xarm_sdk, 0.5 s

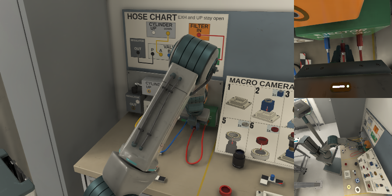R 629 177 887, 39 22 -90, 36 -93 -7, 13. Base. Camera -175 -371 1490, 62 65 -43, 71 -70 -4
arm.set_servo_cartesian([629.0, 177.3, 887.1, -175.4, -26.0, 18.9])
arm.set_gripper_position(97)
base.move(0.0, 0.0, 0.0)

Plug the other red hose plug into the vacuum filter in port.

arm.set_servo_cartesian([609.8, 181.7, 977.8, -178.8, -27.0, 21.5])
arm.set_gripper_position(0)
